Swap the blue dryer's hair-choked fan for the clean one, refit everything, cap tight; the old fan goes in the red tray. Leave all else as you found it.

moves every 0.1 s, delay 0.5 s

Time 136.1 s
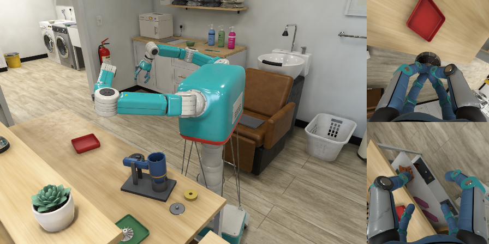C529 R426639655456589510572542445077t500455623i546500623m500546623r455500623e510611687 L387643557461590520418476448003t500507620i510500622m500491621r492500621e426604477

hold
hold
hold
L489499494500500502500 B500500500
L478499487500499504500
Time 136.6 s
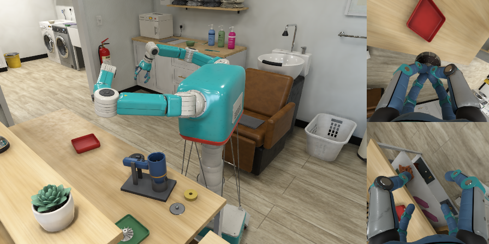C529 R428639657456589511571542444077t500455623i546500623m500546623r455500623e512611687 L388643560461590521417476450003t500507620i510500622m500491621r492500621e425604479

R501498501 L464504483499499504500t500478483i466500469m500532470r532500471
R504500505500501500500 L457512487498500503500
R506497502 L466524487496501498500t500480484i468500471m500531473r530500473
R501497497 L476540485494500490500t500477481i465500466m500534468r533500468
R497499497500499500500 L483550489493499485500i465500467r533500469
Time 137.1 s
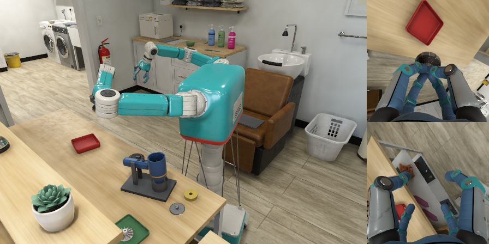C529 R426638655455589511572543445077t500455623i546500623m500546623r455500623e509611687 L382642555458589520419474448003t500507620i510500622m500491621r492500621e426604476

R497500499 L490552495492499483500t500480484i468500471m500531473r530500473
L495550497492500483500
R501498498 L496546496493500484500i468500472
L497537497495500488500
L498525499496500492500
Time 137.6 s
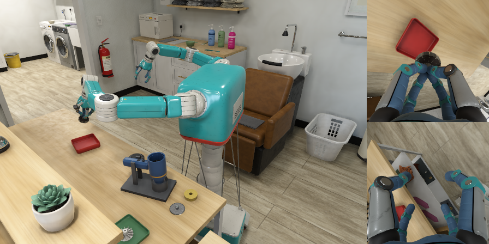C529 R428639657456589511571543444077t500455623i546500623m500546623r455500623e512611687 L366660549469594513415479451003t500507620i510500622m500491621r492500621e423612483

L499511499498499496500
L500502499
R501498499
L501498499
hold
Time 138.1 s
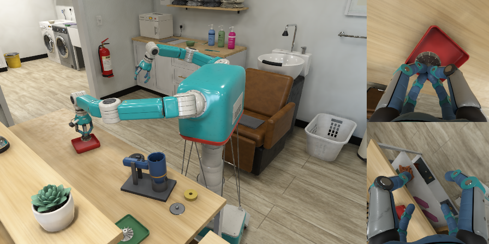C529 R428639657456589511571543444077t500455623i546500623m500546623r455500623e512611687 L364682548494600503412496453003t500507620i510500622m500491621r492500621e422622498

hold
L496500505501500504500
L492504511503500507500
L493513510503500506500
L494520506502500504500
